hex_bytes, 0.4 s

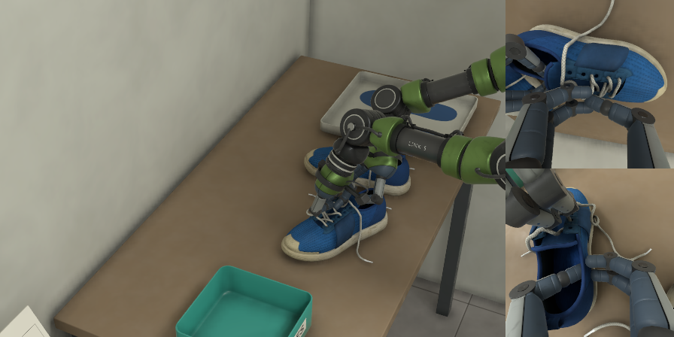R 203 1160 1466, -58 75 -33, -48 1 88, 1, tips 0 -13 125, 12 3 128, -12 7 130. L 154 1130 1411, -1 93 36, -74 23 -63, 0, tips 0 2 128, 12 -6 129, -12 -1 129. Base. Camera 1213, -1 59 81, 100 1 0

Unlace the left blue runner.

800800800800800800FFF8008008008008008008008008008AB845783800800800FFF800800800800800800800800800800800800
